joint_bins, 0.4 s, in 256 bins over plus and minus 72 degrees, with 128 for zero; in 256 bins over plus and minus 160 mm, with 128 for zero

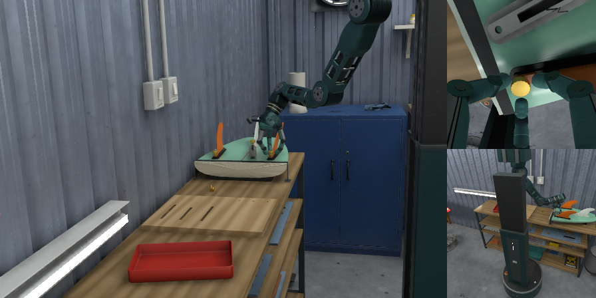R joints 49 28 66 40 -94 90, 433 -298 117, 0 -2 -100, -73 -69 1, 32, tips 0 -25 152, 21 12 152, -21 12 152. Torso joints 835. Base. Camera 202 1680 587, 21 -95 -22, -98 -20 -4

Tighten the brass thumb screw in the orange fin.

123 149 89 104 99 49 56 128 128 128 128 128 128 128 128 128 128 128 128 128
